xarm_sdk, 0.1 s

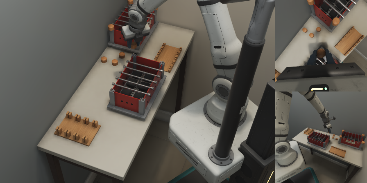R 553 89 176, 27 -6 -96, -21 -98 0, 29. Base. Camera -520 819 1271, 56 -39 -73, -57 -82 0
arm.set_servo_cartesian([553.3, 88.6, 175.7, 179.8, -16.2, -12.1])
arm.set_gripper_position(225)
base.move(0.0, 0.0, 0.0)

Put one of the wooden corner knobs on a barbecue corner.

arm.set_servo_cartesian([553.4, 88.3, 149.3, 179.8, -16.2, -12.1])
arm.set_gripper_position(195)
base.move(-0.2, 0.0, 0.0)
